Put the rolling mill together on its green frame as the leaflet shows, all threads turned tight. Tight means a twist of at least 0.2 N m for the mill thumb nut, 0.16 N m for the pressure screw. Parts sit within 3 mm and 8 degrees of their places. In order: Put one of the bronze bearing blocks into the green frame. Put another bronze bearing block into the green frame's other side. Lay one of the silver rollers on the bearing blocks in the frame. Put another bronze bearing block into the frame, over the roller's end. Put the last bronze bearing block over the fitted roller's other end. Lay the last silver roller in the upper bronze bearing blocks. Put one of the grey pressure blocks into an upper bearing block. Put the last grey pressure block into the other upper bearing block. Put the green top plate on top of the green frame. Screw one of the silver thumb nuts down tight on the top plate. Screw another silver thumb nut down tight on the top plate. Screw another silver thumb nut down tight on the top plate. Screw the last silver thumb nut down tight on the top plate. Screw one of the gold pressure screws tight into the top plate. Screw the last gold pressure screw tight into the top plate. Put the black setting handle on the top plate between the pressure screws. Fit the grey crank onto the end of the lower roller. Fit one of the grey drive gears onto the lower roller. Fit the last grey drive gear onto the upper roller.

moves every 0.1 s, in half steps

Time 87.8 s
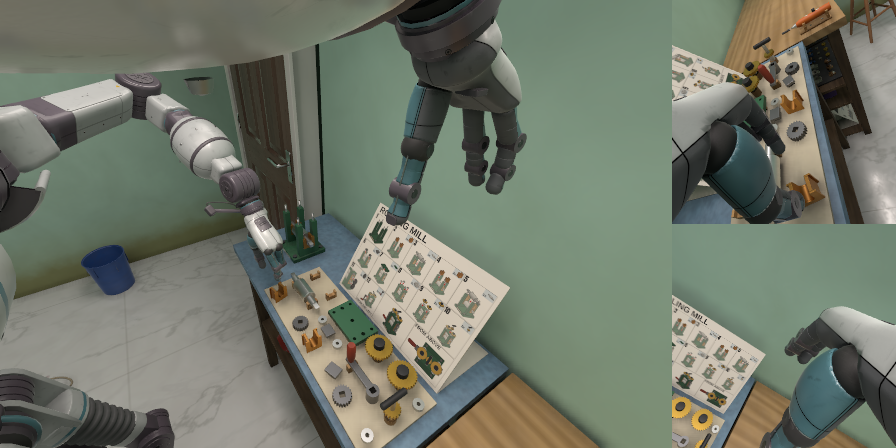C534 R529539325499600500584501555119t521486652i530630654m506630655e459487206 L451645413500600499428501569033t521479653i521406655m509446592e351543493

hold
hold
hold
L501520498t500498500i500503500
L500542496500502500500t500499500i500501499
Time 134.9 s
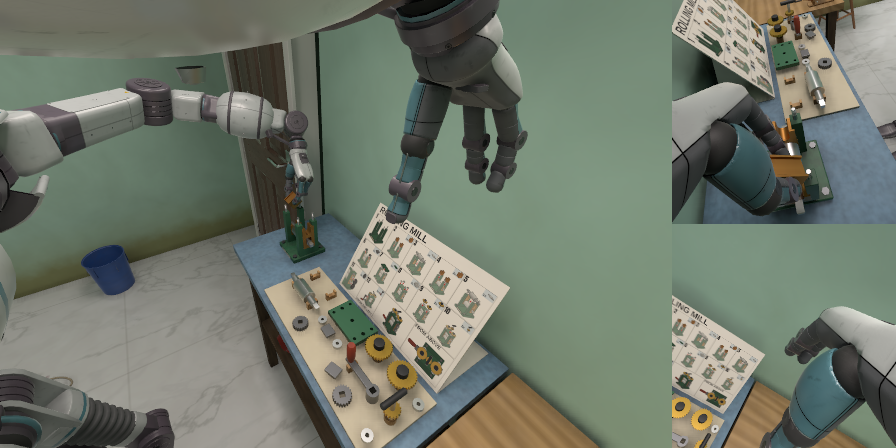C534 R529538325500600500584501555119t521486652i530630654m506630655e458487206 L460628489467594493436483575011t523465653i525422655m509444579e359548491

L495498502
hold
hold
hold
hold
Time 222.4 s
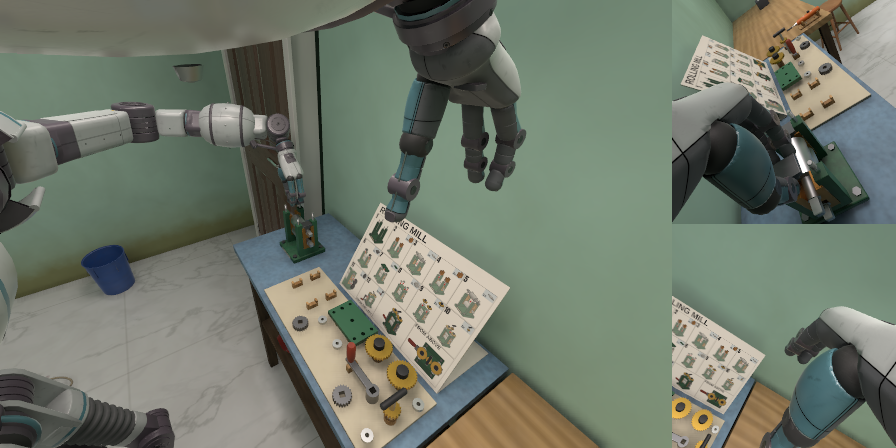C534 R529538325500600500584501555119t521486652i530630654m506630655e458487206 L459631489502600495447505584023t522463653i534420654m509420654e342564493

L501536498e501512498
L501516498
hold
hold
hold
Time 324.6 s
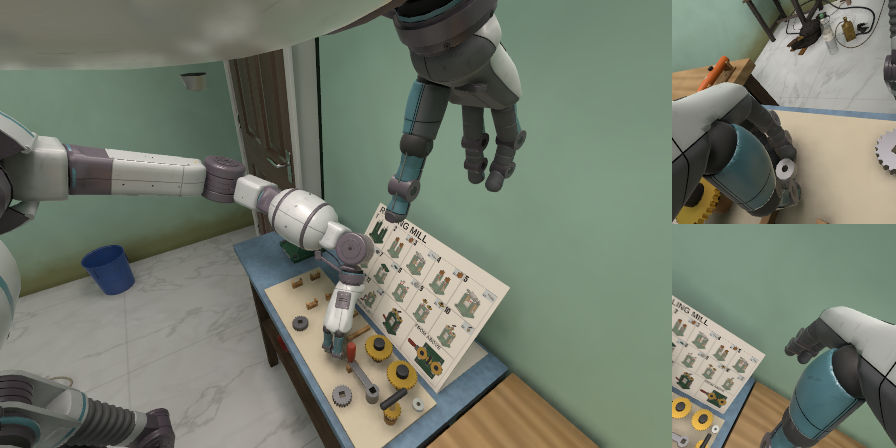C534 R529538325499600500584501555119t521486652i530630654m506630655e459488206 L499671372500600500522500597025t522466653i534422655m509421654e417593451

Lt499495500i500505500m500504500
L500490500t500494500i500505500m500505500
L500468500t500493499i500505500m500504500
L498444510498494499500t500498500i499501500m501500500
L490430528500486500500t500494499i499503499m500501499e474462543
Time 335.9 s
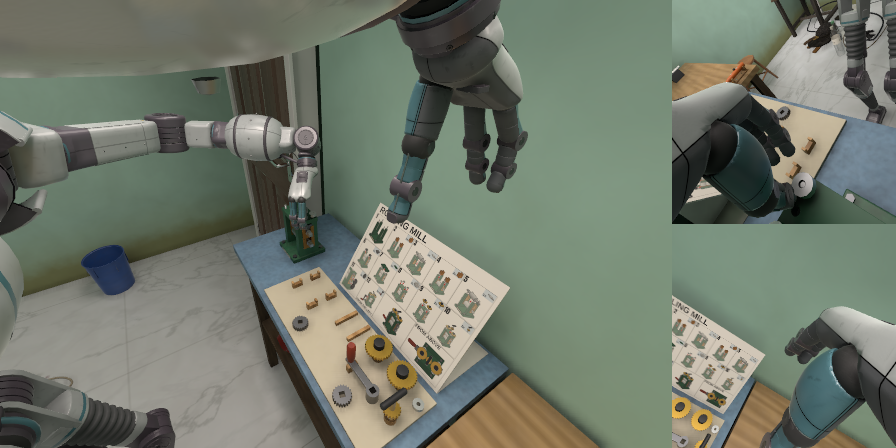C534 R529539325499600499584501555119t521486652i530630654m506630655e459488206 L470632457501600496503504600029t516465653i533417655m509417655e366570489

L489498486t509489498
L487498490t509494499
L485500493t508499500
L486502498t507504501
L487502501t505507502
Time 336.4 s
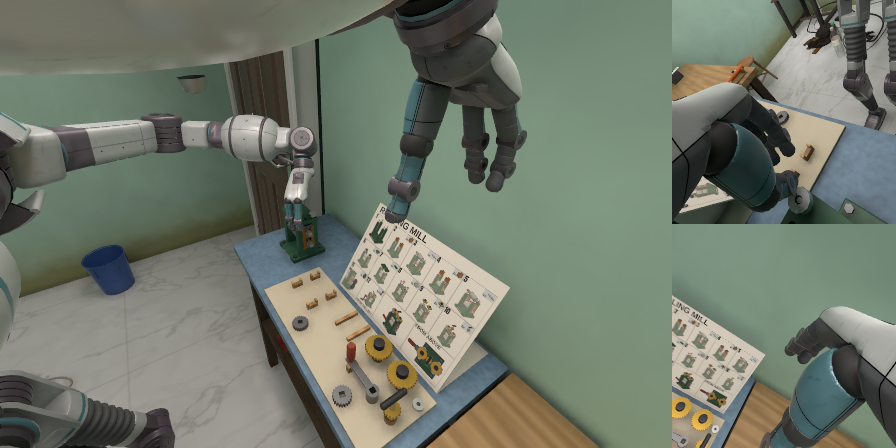C534 R529538325499600500584501555119t521486652i530630654m506630655e459488206 L467632454501600496503504600019t524456651i533417655m509417655e363571489

L488502503t504509502
L487502505t502512502
L487502510t501513502
L490502513t500515503
L491504516t498516503
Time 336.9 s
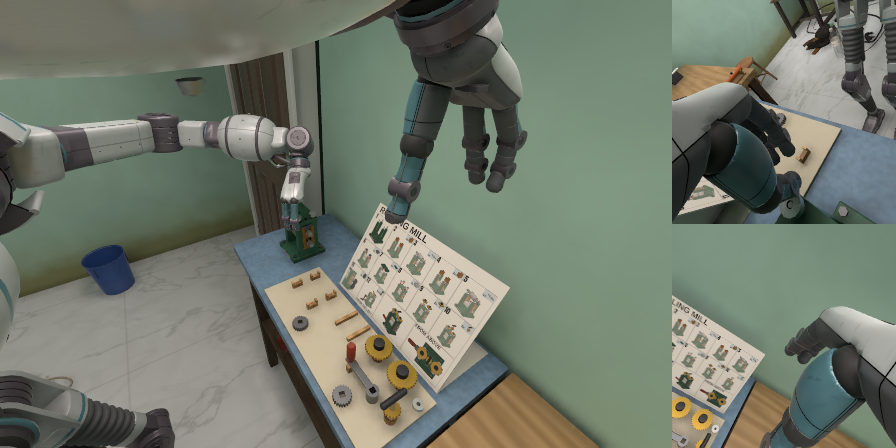C534 R529538325499600500584501555119t521486652i530630654m506630655e459488206 L465631455501600496503504600022t527458651i533417655m509417655e361571490

L494504517t497518503
L497504521t495519503
L502504521t494520503
L506506520t491520503
L512506518t488518502
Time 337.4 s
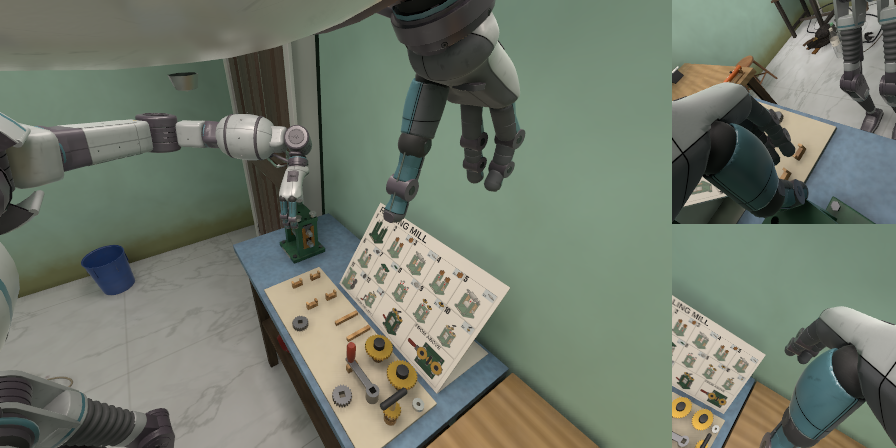C534 R528538325500600500584501555119t521486652i530630654m506630655e459488206 L463632458501600496502504600038t528474654i533417655m509417655e359571490

L513504515t487512501
L514500508t489503499
L513500506t493497499
L512500503t497494499
L511500500t500492499
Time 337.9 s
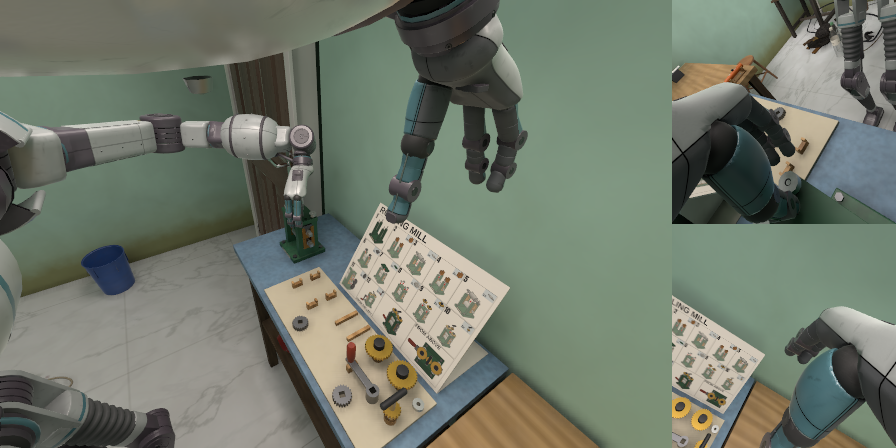C534 R529538325499600500584501555119t521486652i530630654m506630655e459488206 L467632460501600496503504600042t515478654i533417655m509417655e362571489

L512500499t504490499
L511500496t506489499
L511500494t506488499
L509500489t504487499
L507500485t503486499e507494499
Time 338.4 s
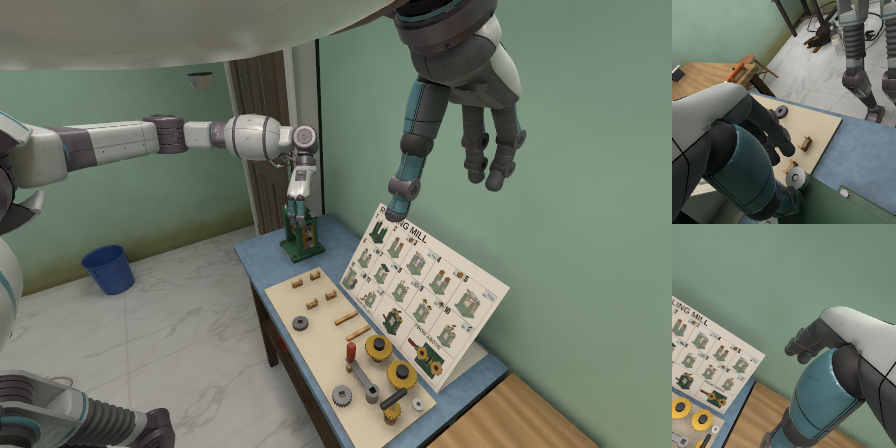C534 R529539326499600499584501555119t521486652i530630654m506630655e459488206 L469632460501600496503504600038t520474654i533417655m509417655e365571489

L503500484t503485498
L501500483t504484498
L497500481t506484497
L493498482t508485497
L489498484t509488498
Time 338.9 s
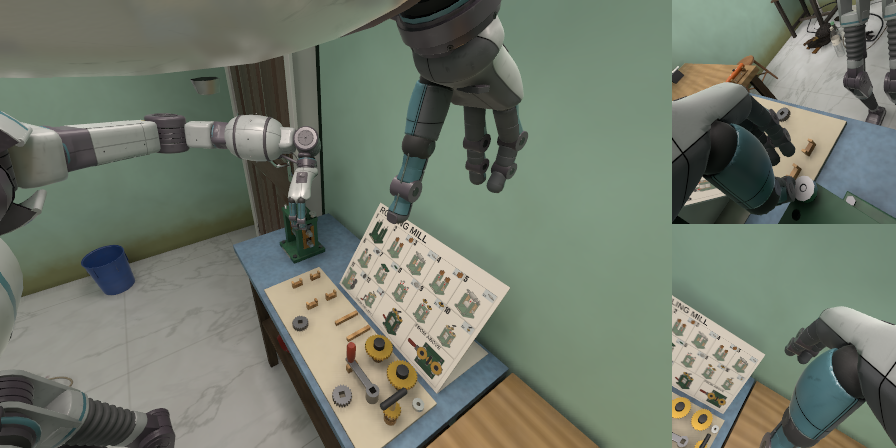C534 R529539325499600500584501555119t521486652i530630654m506630655e459488206 L470632456501600496503504600023t520459651i533417655m509417655e366571488

Lt507496499
Lt507499500
Lt506503501
Lt505507502
Lt504509502
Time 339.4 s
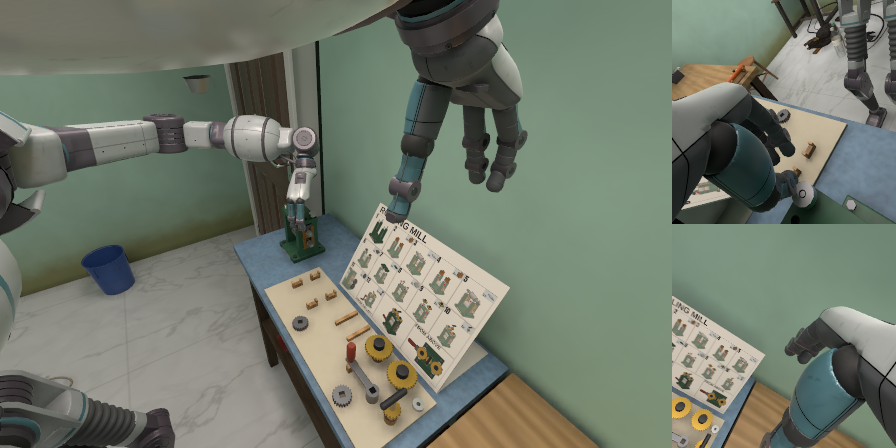C534 R529539325499600500584501555119t521486652i530630654m506630655e459488206 L469632455501600496503504600019t523456651i533417655m509417655e365571489

L495500502t503512503
L491500500t503513503
L488500501t502514503
L486502502t503515503
L485502504t502516503
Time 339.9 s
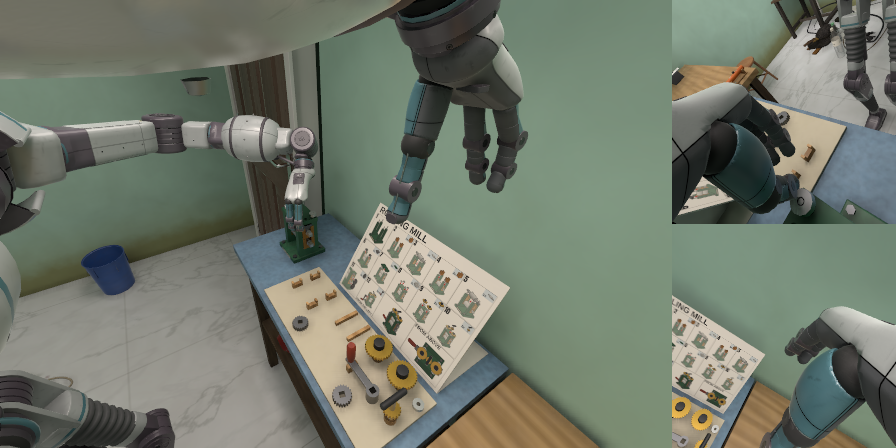C534 R529539325499600500584501555119t521486652i530630654m506630655e459488206 L468632454501600496503504600023t523460652i533417655m509417655e364571489

L483502508t502517503
L485502513t502518502
L486502516t502519502
L487504518t502520502
L491504520t501522503
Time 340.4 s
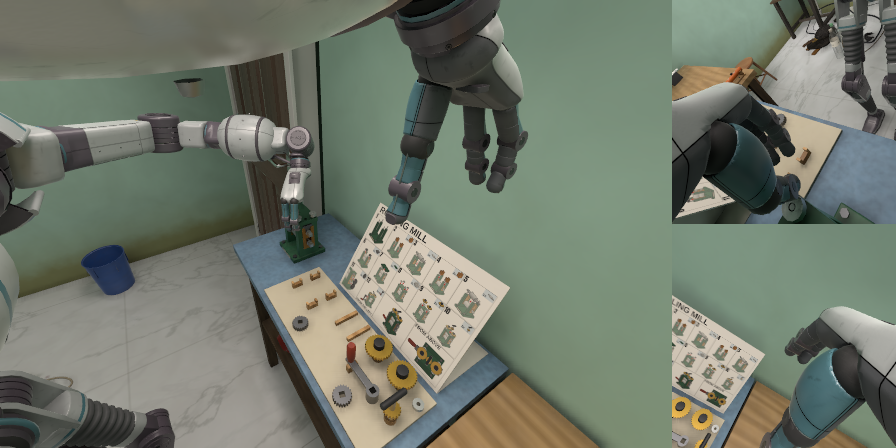C534 R529538324499600500584501555119t521486652i530630654m506630655e459488206 L465631454501600496503504600024t525460652i533417655m509417655e361571489

L494506524t500524503
L498506525t496525503
L502506525t493525503
L509504519t491518501
L510504513t491505500
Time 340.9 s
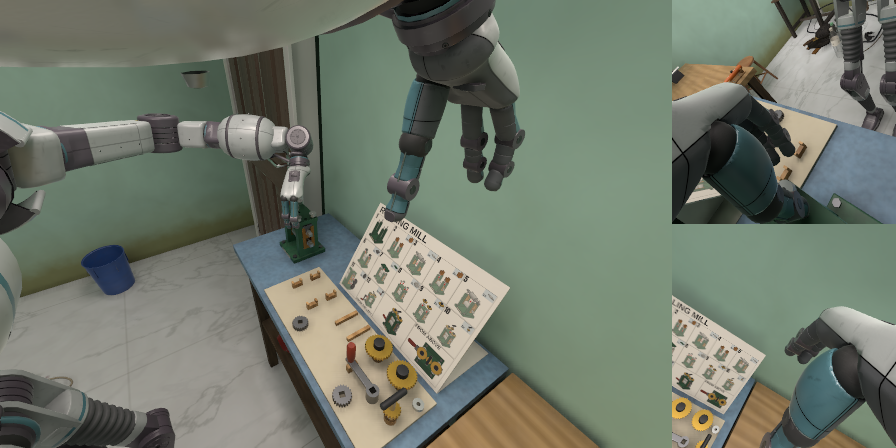C534 R529538326499600499584501555119t521486652i530630654m506630655e459488206 L464632459501600496503504600049t523485655i533417655m509417655e360571490

L507502508t496492499
L506502507t497487499
L508502506t499485498
L511500505t499485498
L513500499t499486498
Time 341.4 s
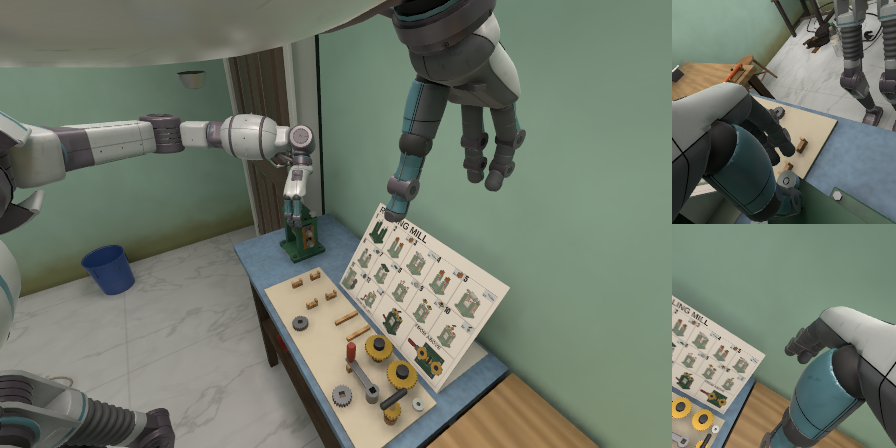C534 R529538326500600499584501555119t521486652i530630654m506630655e459488206 L466632461501600496503504600038t521475654i533417655m509417655e362571489

L513500495t499486498e513494499
L513500490t499486498
L512500488t499485498
L511500485t499484497
L508500482t500482497
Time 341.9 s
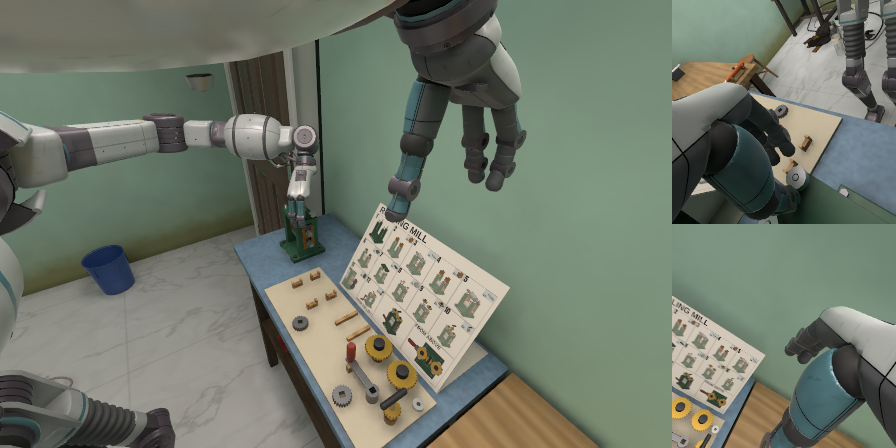C534 R529538325499600499584501555119t521486652i530630654m506630655e459488206 L469632460501600496503504600034t517471653i533417655m509417655e365570489

L504500482t503483497
L499498482
L495498482t507490498
L493498486t507495499
L491500490t507500500
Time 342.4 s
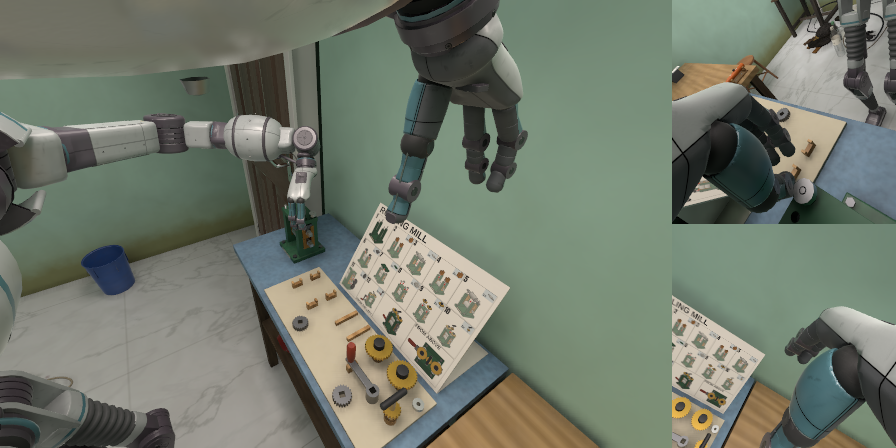C534 R529538325499600500584501555119t521486652i530630654m506630655e459488206 L469632456501600496503504600018t520455650i533417655m509417655e365571489

L492500494t505504501
L490502493t505507502
L488502497t503510503
L487502499t503511503
L486502502t502512503
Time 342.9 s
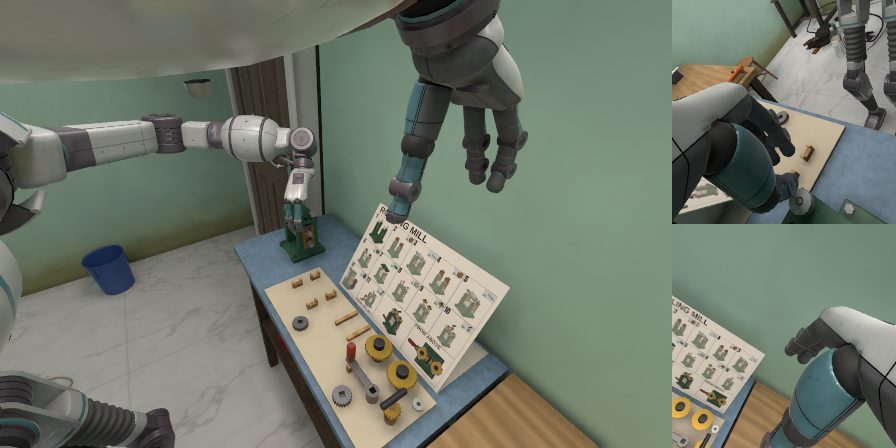C534 R529539325499600500584501555119t521486652i530630654m506630655e459489206 L467632454501600496503504600022t522458652i533417655m509417655e363571489

L484502506t502513503
L486502511t503514503
L487504514t502516503
L490504517t502518503
L491504520t501520503
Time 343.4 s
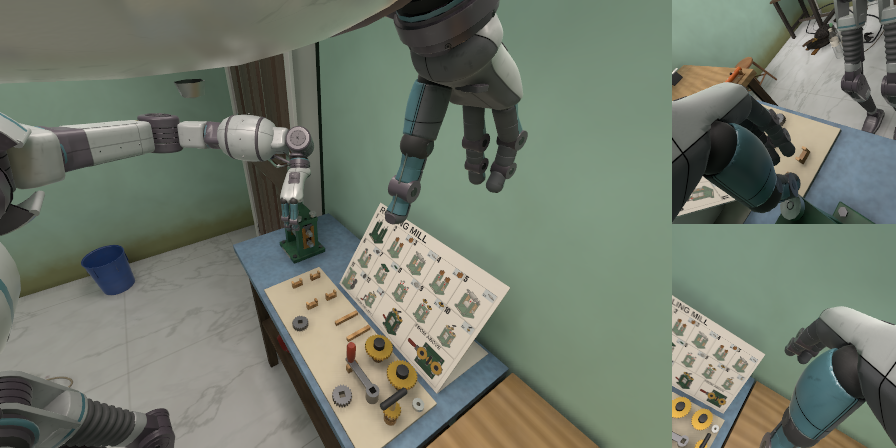C534 R529538325499600500584501555119t521486652i530630654m506630655e459489206 L464631455501600496503504600022t526459652i533417655m509417655e361571490

L496506523t499521503
L500506524t497523503
L505506522t493523502
L509504519t490519501
L510502511t490508500
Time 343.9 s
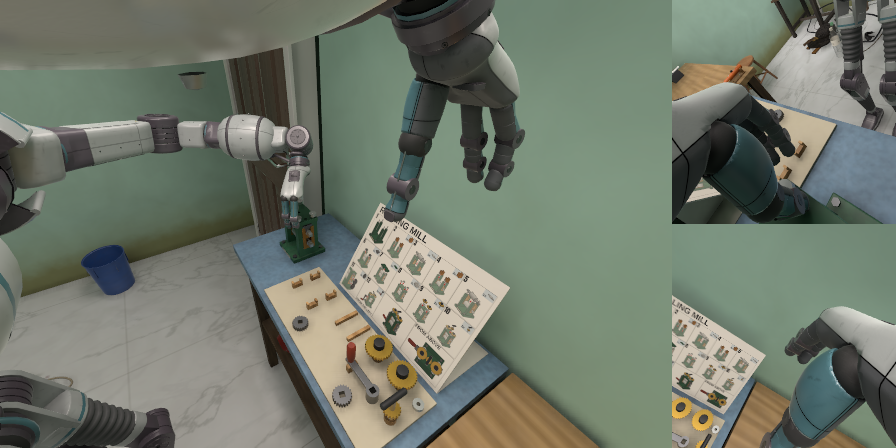C534 R529538326500600499584501555119t521486652i530630654m506630655e459489206 L464632459501600496503504600045t524482654i533417655m509417655e360571490

L510502507t492501500e510492498
L509502504t494496500
L511502505t496493499
L509502504t500489499
Lt501488499
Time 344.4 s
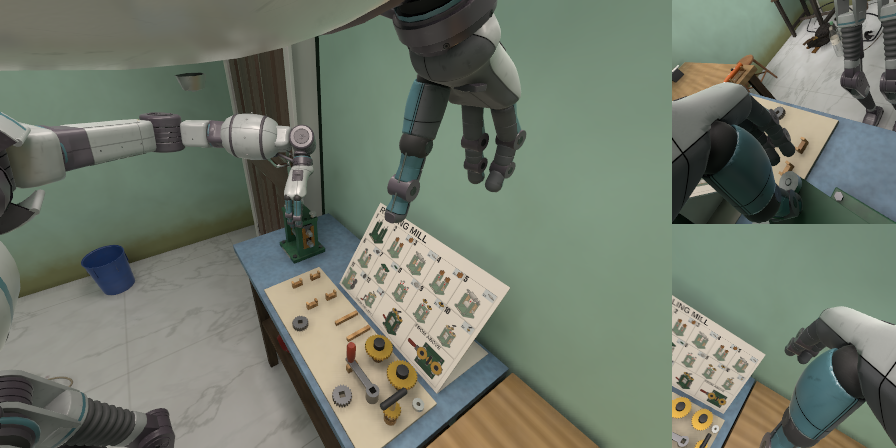C534 R529538325500600499584501555119t521486652i530630654m506630655e459488206 L466632460501600496503504600041t519478654i533417655m509417655e362570489

Lt501487499
Lt501487498
Lt502486498
Lt502486498
Lt502485497
L501498507502500501500t502484497
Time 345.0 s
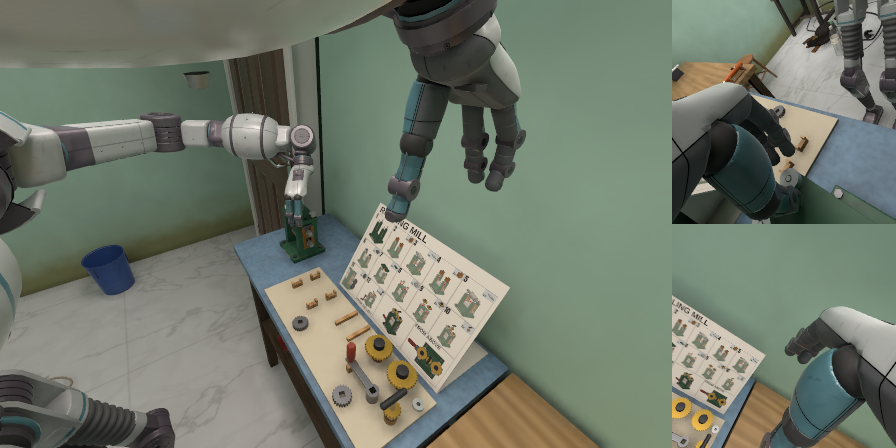C534 R529538325499600499584501555119t521486652i530630654m506630655e459488206 L467632461501600496503504600037t520474654i533417655m509417655e363570489

L502496521506498501500t503483497
L502494521504464500500t503484497
L500494511503420499500e418490518
L495498502500396500500t501494498e390486521
L494496499499394497500t501497499
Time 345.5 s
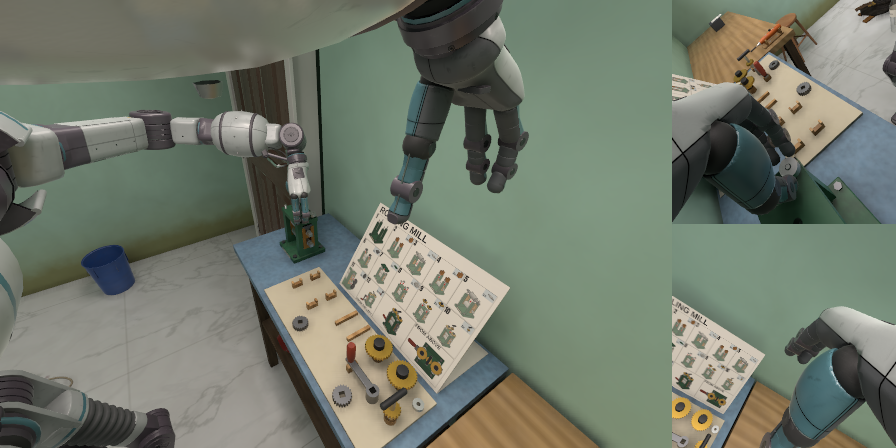C534 R529539325499600500584501555119t521486652i530630654m506630655e459488206 L467632465499600500461500592023t521460651i533417655m509417655e351568492

L495498498499402497500t502499500e405472512
L495498496499414497500t502501501
L499498493499422497500t501503501e438468505
L498502495499428497500t501504501
L499500497500430496500t501504501e464476502
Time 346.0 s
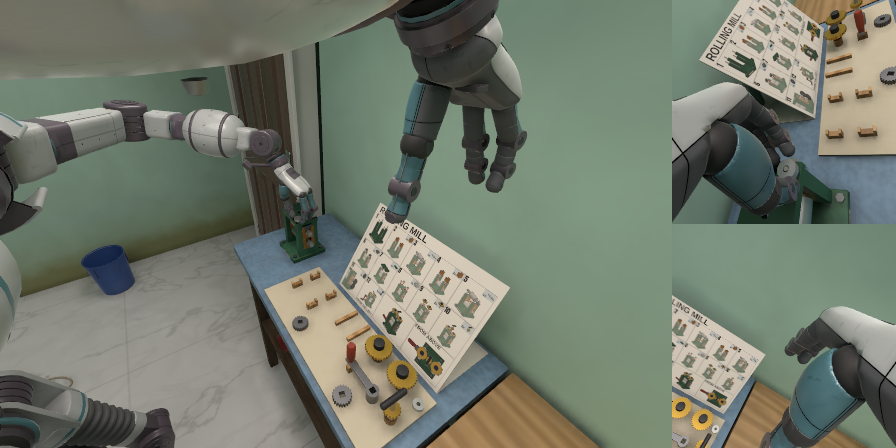C534 R529539325499600500584501555119t521486652i530630654m506630655e459488206 L466632465499600499409499542026t522463652i533417655m509417655e334561494

L498498499499434497500t501503501
L497496497499434497500t499503501e484484502
L499498497501432498500
L500498496501430498500t499502500
L503496497501428498500
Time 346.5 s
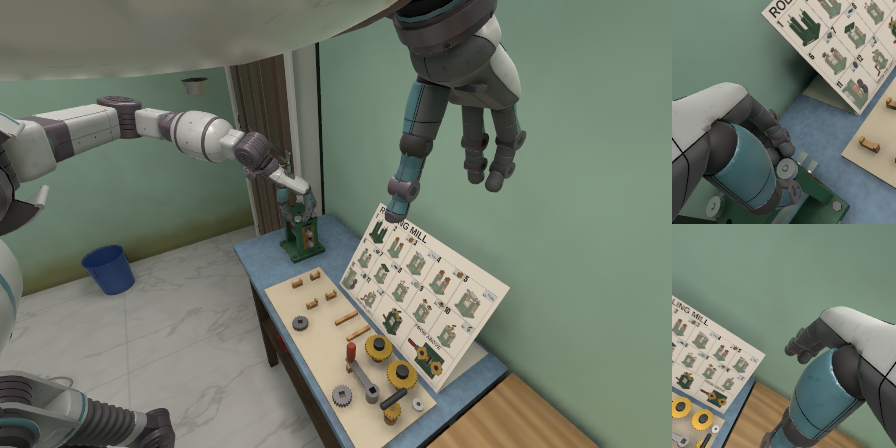C534 R529538325499600500584501555119t521486652i530630654m506630655e459489206 L466632464500600498401499485030t522467654i533417655m509417655e331560494

L501496498501420498500e534514498
L501498498503410499500
L503496497502400501500e581518495
L503502497501392503500
L505500498502386501500e621524484
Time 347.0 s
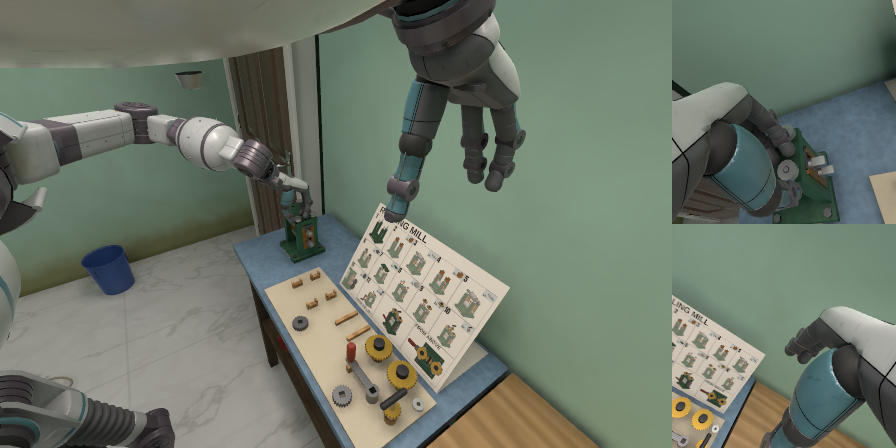C534 R529538325500600499584501555119t521486652i530630654m506630655e459488206 L466632464501600497441498419031t522467653i533417655m509417655e346564493

L503500497503382503500
L502500496503394503500e615528473
L502502496503436503500
L500504500503476503500
hold
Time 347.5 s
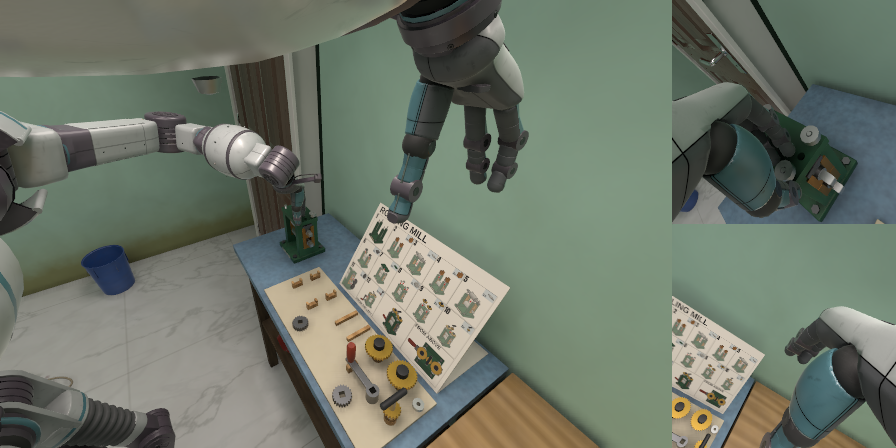C534 R529539325499600499584501555119t521486652i530630654m506630655e459488206 L467633464501600498506498400031t522467653i533417655m509417655e366570489

hold
hold
hold
hold
hold
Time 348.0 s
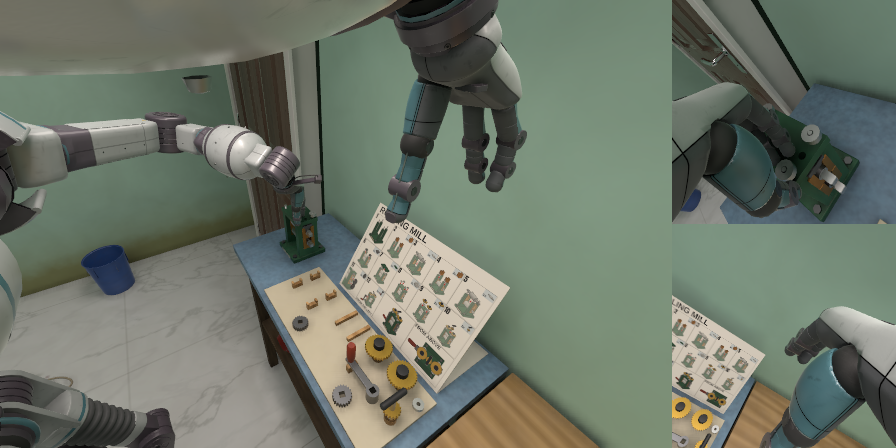C534 R529539325499600500584501555119t521486652i530630654m506630655e459488206 L466633464501600499506499400031t522467653i533417655m509417655e366570488

L498502499t500497500i500504500m500503500
Lt500495500i500507500m500505500
L497502501t500495500m500505500
L499502502500504500500t500495500i500507499m500505500
L500502500500528500500t499496500i500502499m500505500
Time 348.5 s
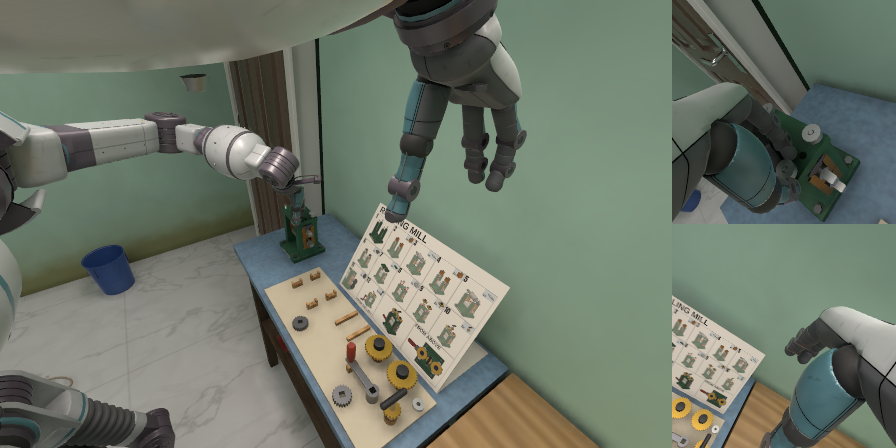C534 R529538325499600500584501555119t521486652i530630654m506630655e459488206 L466633464501600499505499400021t522463653i534423655m509422655e366570489

L500500500502556501500t499501500m500505500
L497500501502572501500t500495499i500504499m500503499e430474519
L498500499501576498500t501484496i499509498m500506497
L498498499499576497500t503474491i498514496m500510495
L500498500499576497500t503472490i497515495m499512494e417482513
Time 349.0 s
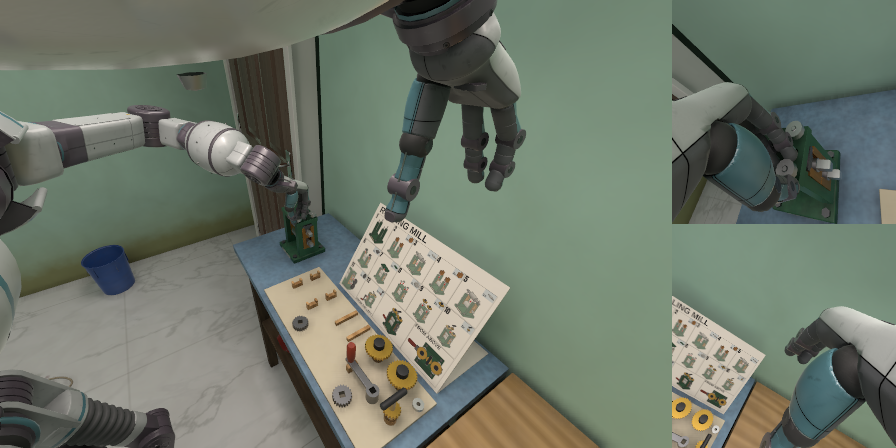C534 R529538325499600500584501555119t521486652i530630654m506630655e459488206 L466633464499600500451500413016t522460653i534424655m509425654e351565492

L500498500498576499500t503472489i497516494m499513494
L500498500498576499500t503472490
L502498501496576498500t503473490
L500498500496576498500e445478501
L500498500496576498500
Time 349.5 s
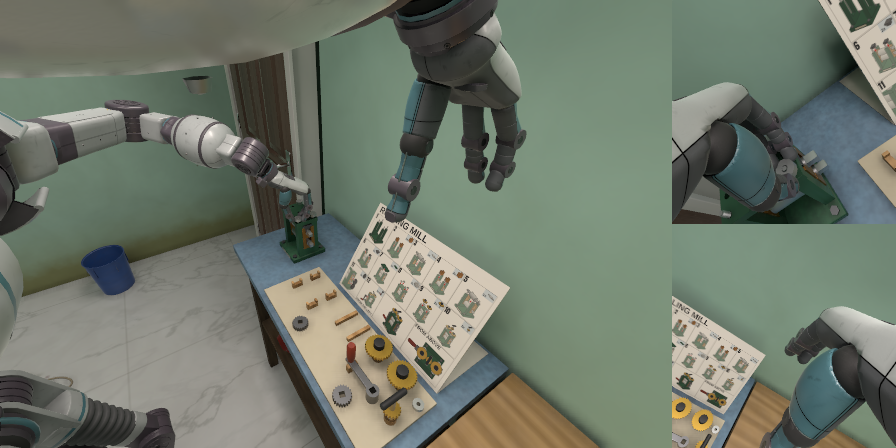C534 R529538325499600500584501555119t521486652i530630654m506630655e459489206 L466633464499600500408500461014t522460653i534425655m508426654e335561494

L500500500498574499500
L500500500498566499500
L502500501498558499500
L502500501498554499500
L502500501498554499500t500473490i497517495m500510496
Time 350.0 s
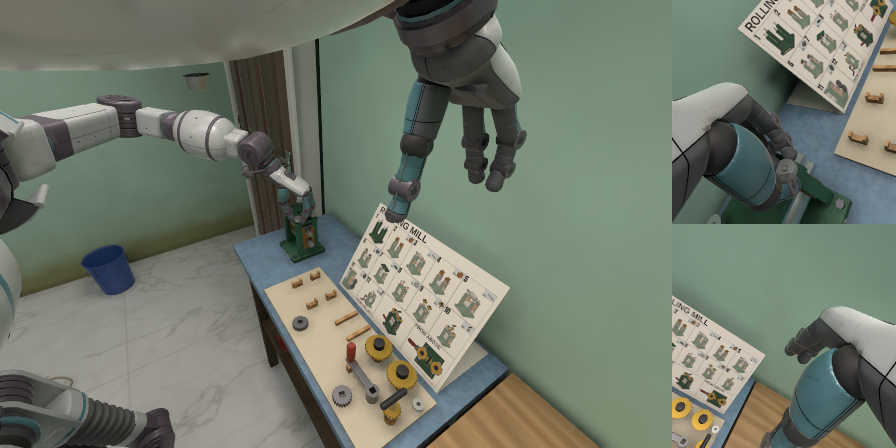C534 R529539325499600500584501555119t521486652i530630654m506630655e459488206 L466633465500600500401500515014t524460653i534424655m508427654e331558494

L502500501500554500500
L503498499500554500500e526502501
L503500499499554502500
L503500499499554502500
L500498500499554502500
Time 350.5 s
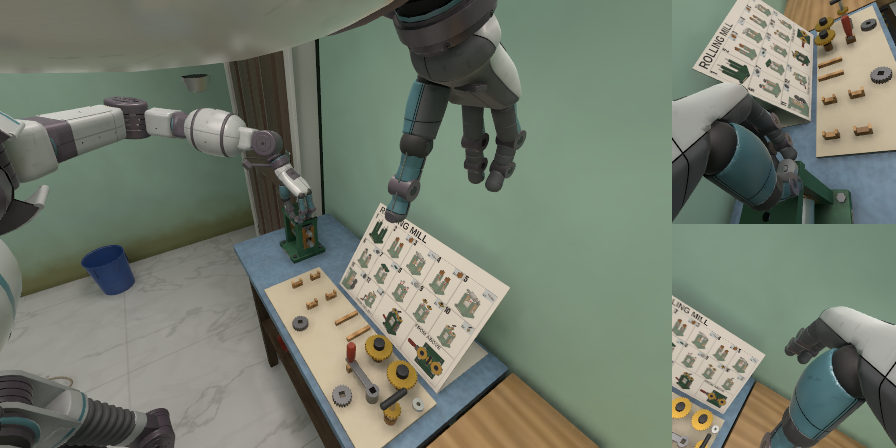C534 R529538325500600499584501555119t521486652i530630654m506630655e459488206 L467633465501600499418501558014t526460653i533424656m508429654e337560494

L500498500502554501500t496472489i498518493m500508496
L502498501502554501500
L503498499502554501500t493473490e553508495
L503498499501554503500
L501498498501552503500
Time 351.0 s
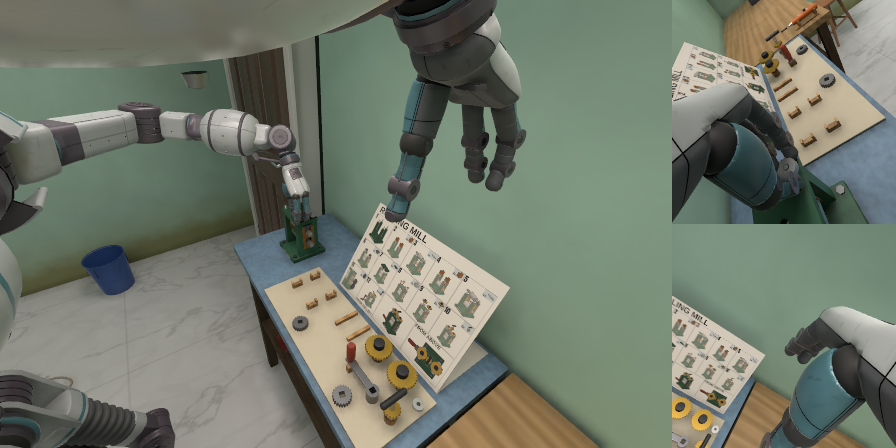C534 R529538325500600499584501555119t521486652i530630654m506630655e459488206 L467632465501600499452501588012t526459653i535423655m507430653e347564493

L499498497501542503500t494474490i496519493m501505497
L499498497501530503500
L499498497500488500500
hold
Lt493473490m500503499
